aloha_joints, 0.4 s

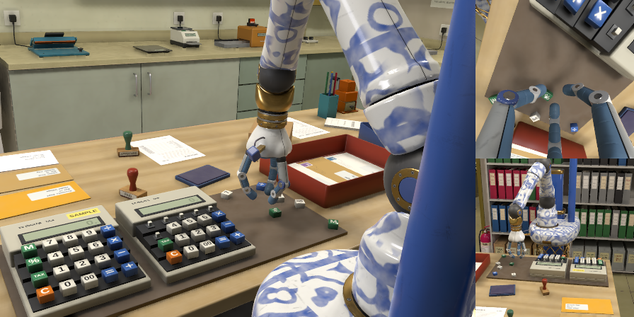R joints -11 35 -25 110 23 40 -36, 490 -68 71, 0 2 -100, 99 13 0, 31, tips 0 -24 147, 20 12 147, -20 11 147. Torso joints 531. Base. Camera -241 437 487, 80 -48 -36, -49 -87 6
[-0.186, 0.603, -0.439, 1.925, 0.407, 0.703, -0.629, 0.22, 0.000, -0.024, 0.147, 0.020, 0.012, 0.147, -0.020, 0.011, 0.147, 0.531, 0.000, 0.000, 0.000]

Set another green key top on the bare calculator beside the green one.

[-0.102, 0.683, -0.430, 1.885, 0.453, 0.668, -0.637, 0.22, 0.000, -0.024, 0.147, 0.020, 0.012, 0.146, -0.020, 0.012, 0.147, 0.531, 0.000, 0.000, 0.000]
